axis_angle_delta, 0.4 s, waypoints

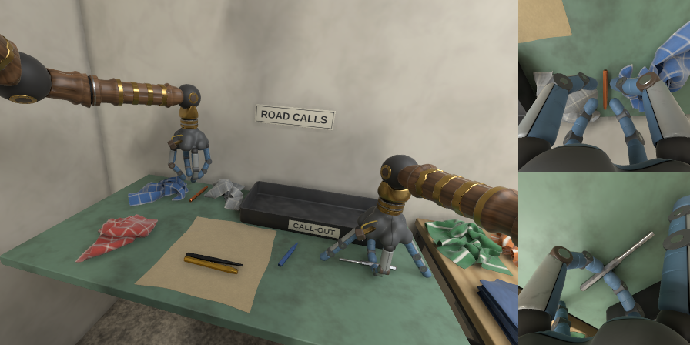R 596 -380 3, 0 0 -100, 100 9 0, 9, tips 0 -15 163, 134 0 167, 0 14 162, -135 0 167. L 760 260 112, 0 0 -100, -69 73 0, 38, tips 0 29 179, 29 0 178, 0 -29 178, -29 0 178. Base. Camera -42 -196 485, 90 22 -36, 26 -96 6

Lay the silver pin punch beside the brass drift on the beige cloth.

right position: 0.0 0.0 0.4; rotation: -0.92 0.38 -0.04 0.7; gripper: 0.0; thumb: 0.0 0.3 -0.3; index: -0.4 0.0 0.3; middle: 0.1 -0.5 -0.2; ring: 0.6 0.0 0.4
left position: 2.3 0.2 -1.8; rotation: -0.04 -0.12 0.99 0.9; gripper: 3.3; thumb: 0.0 -0.1 0.1; index: 0.0 0.0 0.1; middle: 0.0 0.0 0.1; ring: 0.1 0.0 0.1
base: 0.0 -0.1 0.0
